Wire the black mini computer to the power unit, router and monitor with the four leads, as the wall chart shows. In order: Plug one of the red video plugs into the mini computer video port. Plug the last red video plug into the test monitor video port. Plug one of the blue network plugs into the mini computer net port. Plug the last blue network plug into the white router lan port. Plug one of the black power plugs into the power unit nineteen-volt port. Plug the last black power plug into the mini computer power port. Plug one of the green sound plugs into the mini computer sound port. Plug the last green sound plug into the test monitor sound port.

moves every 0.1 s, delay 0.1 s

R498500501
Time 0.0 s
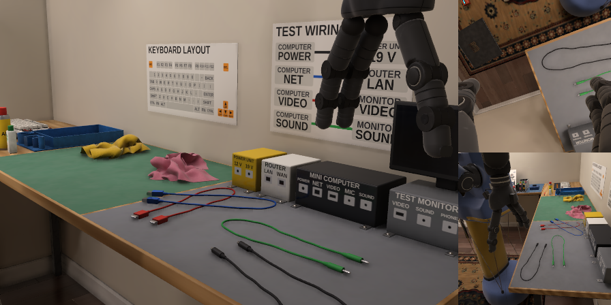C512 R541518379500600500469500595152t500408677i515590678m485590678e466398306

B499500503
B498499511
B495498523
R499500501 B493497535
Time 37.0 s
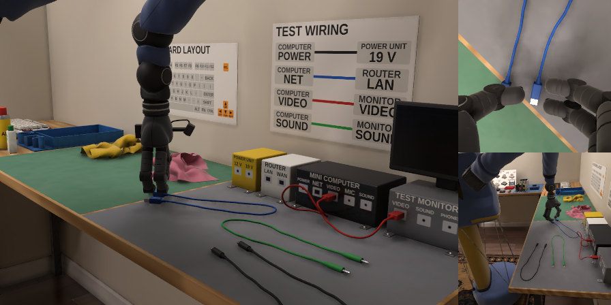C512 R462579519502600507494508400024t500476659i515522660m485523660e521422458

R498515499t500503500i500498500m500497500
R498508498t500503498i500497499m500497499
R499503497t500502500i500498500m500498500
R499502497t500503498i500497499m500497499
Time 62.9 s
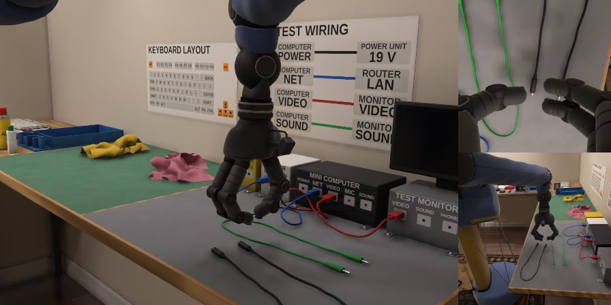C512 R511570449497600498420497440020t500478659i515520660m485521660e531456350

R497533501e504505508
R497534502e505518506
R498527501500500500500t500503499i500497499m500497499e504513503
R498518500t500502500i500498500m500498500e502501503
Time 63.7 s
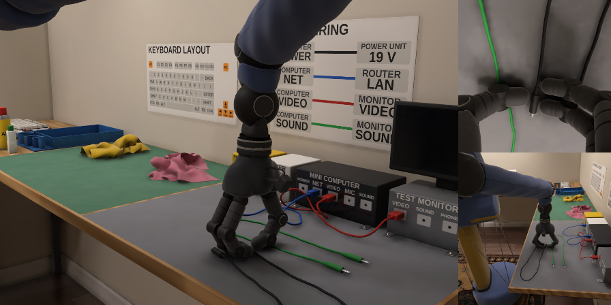C512 R510586450497600498420496440011t500483656i515516658m485517659e535463354

Rt500508497i500493498m500493498
Rt500508497i500493498
Rt500508497m500493498
Rt500509496i500492497m500492497
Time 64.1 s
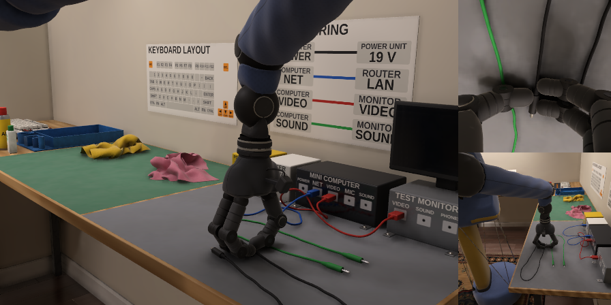C512 R511586450497600498420496440003t500487655i515512658m485513658e535463354

Rt500510495i500491496m500491496
R498499500t500511495e498484502
R498496501t500512494i500490496m500490496e497473504
R498488502500501500500e495463507
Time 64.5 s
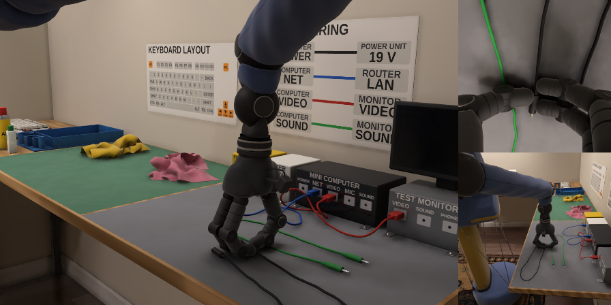C512 R511586450497600498420496440002t500487656i515511658m485512658e535462355

R498481505500502500500t500513493i500489495m500488495e494464505
R497477513500507500500t500514492i500488494e497477507
R495479522500513500500t500515491i500487493m500487493
R495480527500515500500m500486493
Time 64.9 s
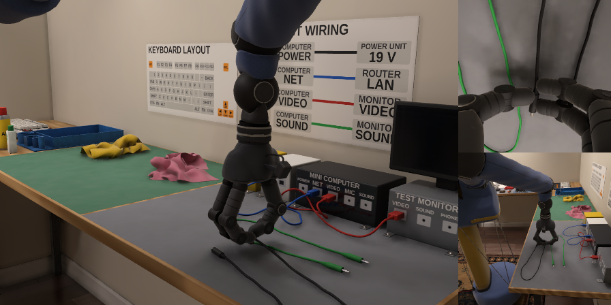C512 R510579452497600498417496444001t500488657i515511659m485512659e534451358

R495483530500516500500e500468530
R494486532501516500500t500516489i500486492m500485492e498465533
R493488532501515500500e498473531
R494491535501517500500t500517489i500485492m500485492e499479533
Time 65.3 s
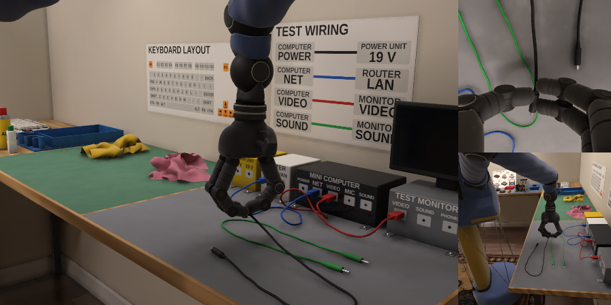C512 R509572464497600498407497464001t500488657i515511659m485512659e535439373

R493494539501519500500e498479541
R492496545501520499500t500518488i500485491m500484491e498480547
R491497551501523499500
R490499554501525500500t500519487i500484490m500483491
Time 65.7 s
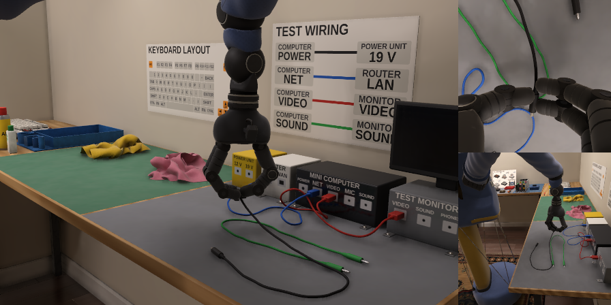C512 R507569481498600499401498490000t500488658i515510660m485512659e535429393

R491500554501525500500
R491500555501525500500
R491501554501525499500
R491503554501525499500
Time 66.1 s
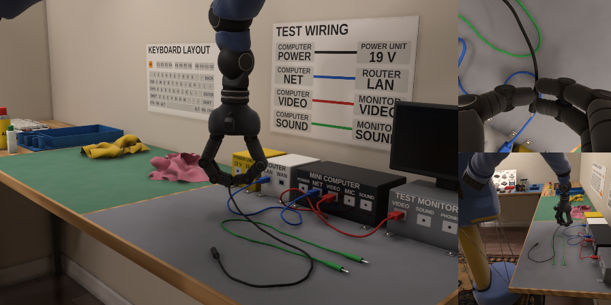C512 R503569504498600499403498526000t500488658i515510660m485512660e532423419

R492506554501525500500
R495508552501524500500
R502512544501521499500e494512536
R508514534501515499500
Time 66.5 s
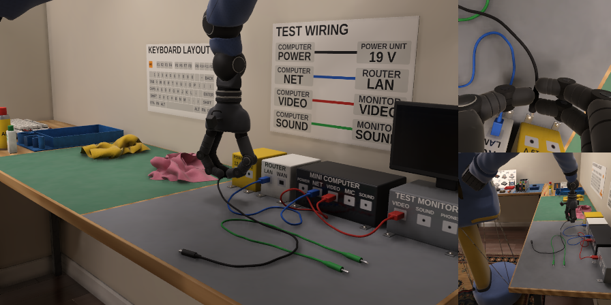C512 R501572527499600499419499559000t500488658i515510660m485512660e528423443

R511513521501508500500
R510508511
R505504504
hold
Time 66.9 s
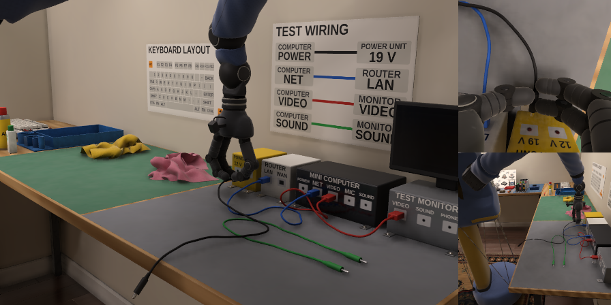C512 R505577538499600499428500570000t500488658i515510660m485512660e527428451

hold
hold
hold
R499500499
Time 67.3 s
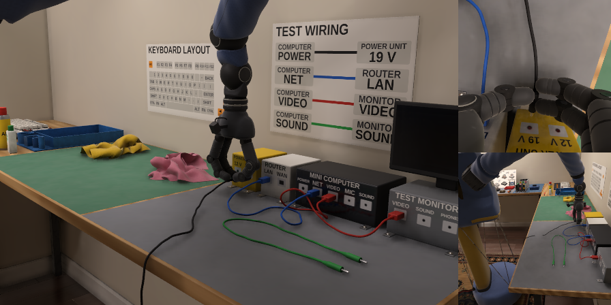C512 R505577538499600500428499569000t500488658i515510660m485512660e527428452

hold
R499500499
hold
R499500499
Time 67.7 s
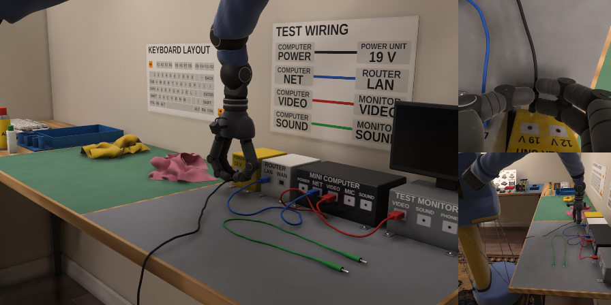C512 R505577538499600500428499569000t500488658i515510660m485512660e527428451

hold
hold
hold
Rt500518488i500485491m500484491
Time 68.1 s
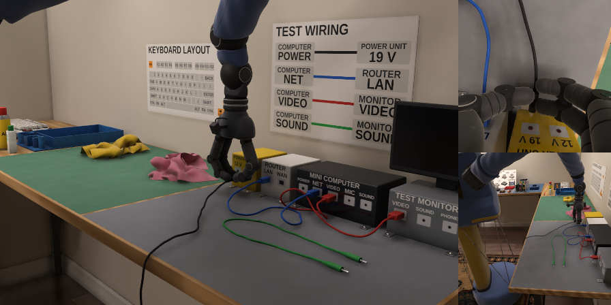C512 R506577538499600500428499569000t500488658i515510660m485512660e527428451

Rt500515490i500488493m500487493
Rt500514491
hold
hold
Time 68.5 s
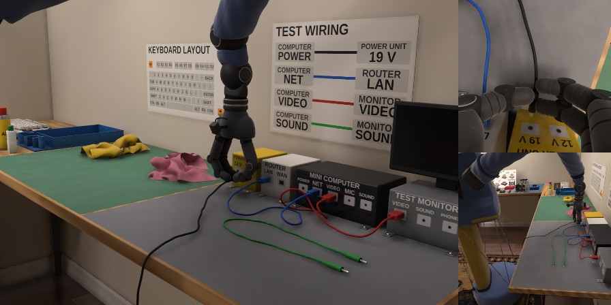C512 R506577538499600500428499569001t500488658i515510660m485512660e527428451

hold
hold
hold
R500499501499499500500
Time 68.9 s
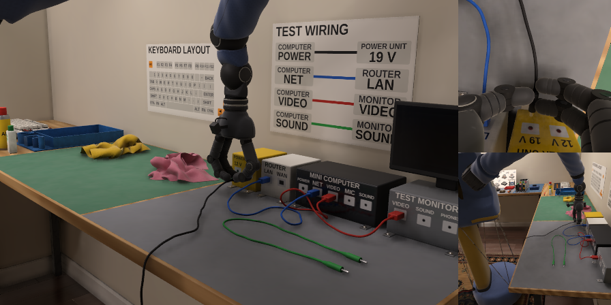C512 R506577538499600500428499569001t500488658i515510660m485512660e527428451

R502498503498499501500
R503497504497499502500
R503497503497499502500
R502497503
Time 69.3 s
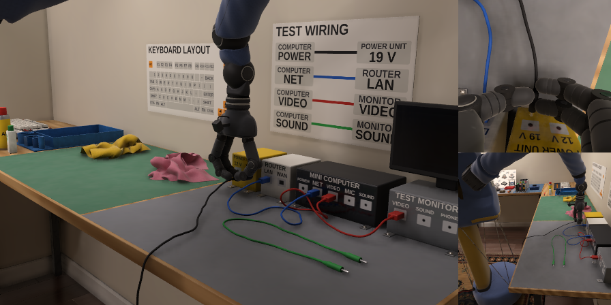C512 R507576539498600498427500568001t500488658i515510660m485512660e526428453

R503499503
R503500504
R503500504
R503500504
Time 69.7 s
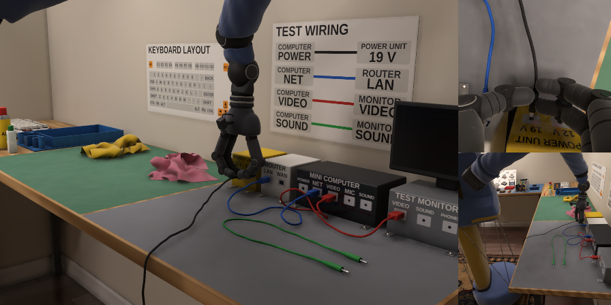C512 R508576540496600496427500568001t500488658i515510660m485512660e526428455

R504500503
R504500504t500516489i500486492m500486492
R505500505t500518488i500485491m500484491
R506500506t500520486i500483490m500483490
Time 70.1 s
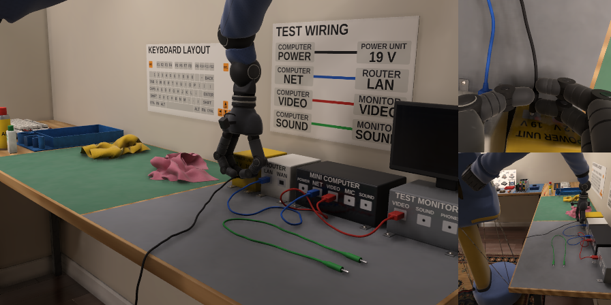C512 R510576541496600496427500568001t500488658i515510660m485512660e525428456

R506499507
R506500507m500482490
R507500507
R508500509
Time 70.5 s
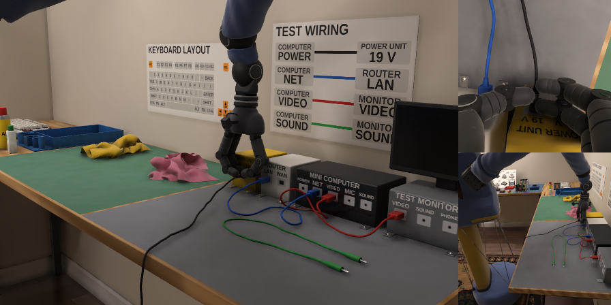C512 R511576542496600496427500568000t500488658i515511660m485512660e525428456

R509500510
R500501500
hold
R500501500
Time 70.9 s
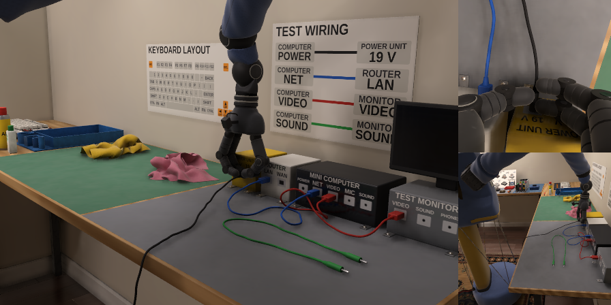C512 R511576542497600496427500568000t500488659i515510660m485512660e525428456

hold
hold
hold
R500500501
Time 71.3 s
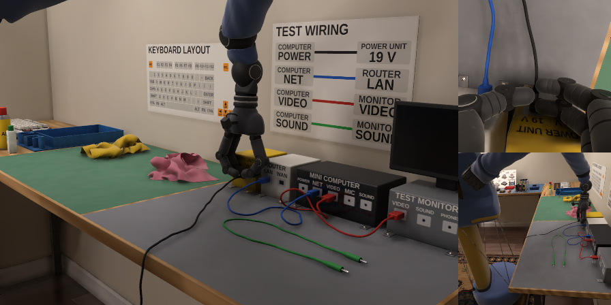C512 R511576542497600496427500568000t500488659i515510660m485512660e525428456

hold
hold
hold
hold
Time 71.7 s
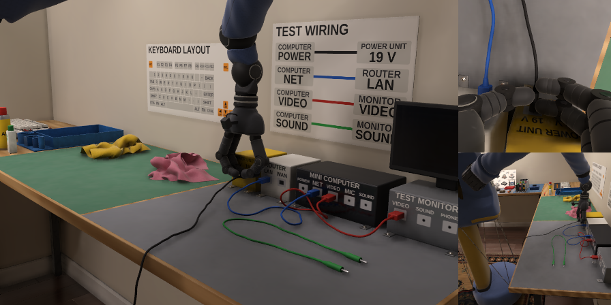C512 R511576542497600496427500568000t500488659i515510660m485512660e525428456

hold
hold
hold
hold
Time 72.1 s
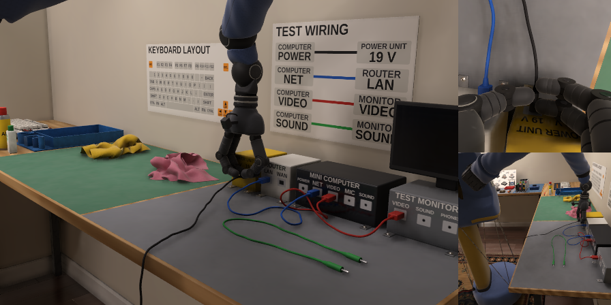C512 R511576542497600496427500568000t500488659i515510660m485512660e525428456

hold
hold
hold
hold
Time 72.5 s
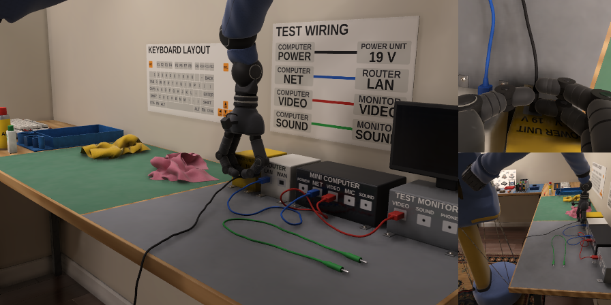C512 R511576542497600496427500568000t500488659i515510660m485512660e525428456

hold
hold
hold
hold
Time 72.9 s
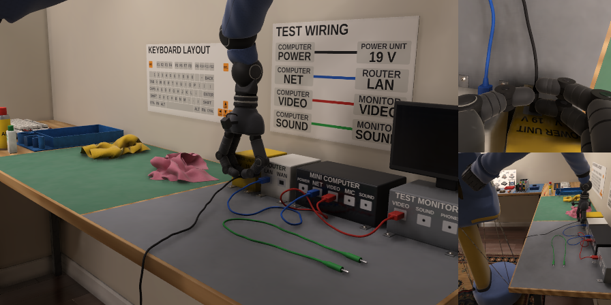C512 R511576542497600496427500568000t500488659i515510660m485512660e525428456

hold
hold
hold
hold
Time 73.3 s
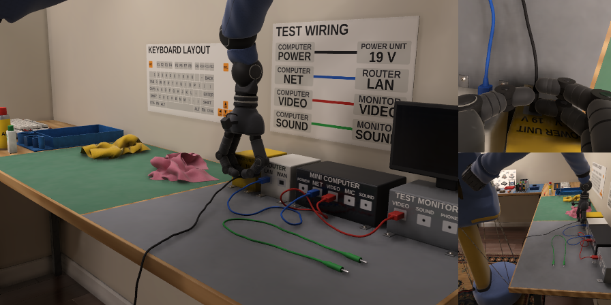C512 R511576542497600496427500568000t500488659i515510660m485512660e525428456

hold
hold
hold
hold
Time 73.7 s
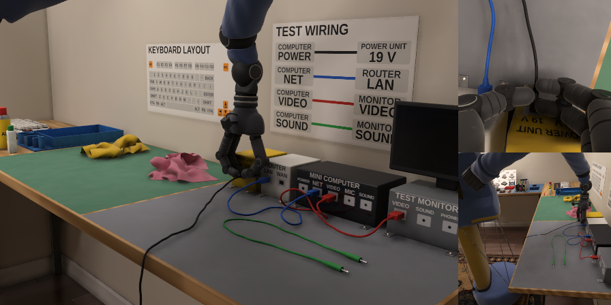C512 R511576542497600496427500568000t500488659i515510660m485512660e525428456

hold
hold
hold
hold
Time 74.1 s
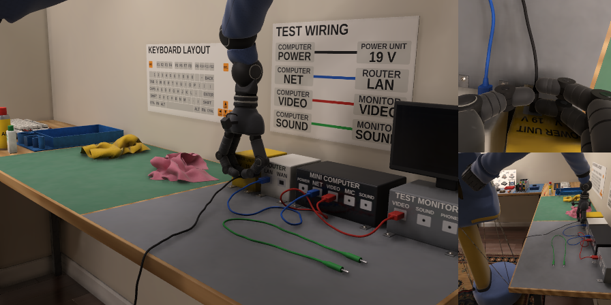C512 R511576542497600496427500568000t500488659i515510660m485512660e525428456

hold
hold
hold
hold
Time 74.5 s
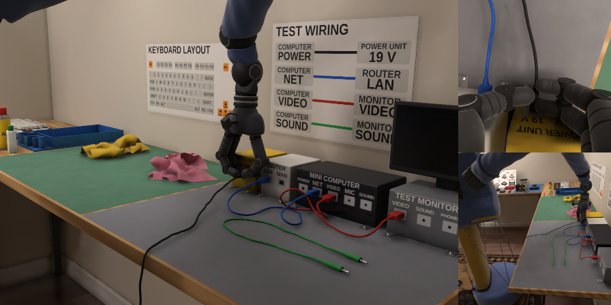C512 R511576542497600496427500568000t500488659i515510660m485512660e525428456

hold
hold
hold
hold
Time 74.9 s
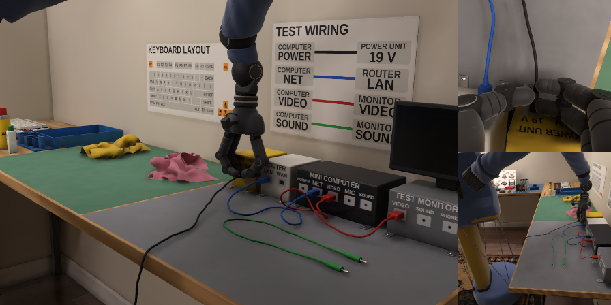C512 R511576542497600496427500568000t500488659i515510660m485512660e525428456

hold
hold
hold
hold
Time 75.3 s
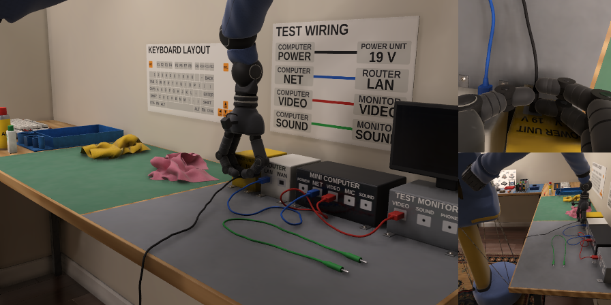C512 R511576542497600496427500568000t500488659i515510660m485512660e525428456

hold
hold
hold
hold
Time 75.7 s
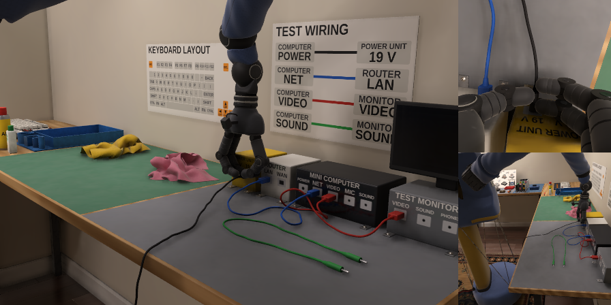C512 R511576542497600496427500568000t500488659i515510660m485512660e525428456

hold
hold
hold
hold
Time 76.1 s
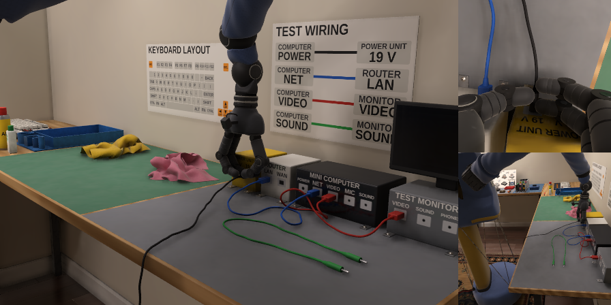C512 R511576542497600496427500568000t500488659i515510660m485512660e525428456

hold
hold
hold
hold
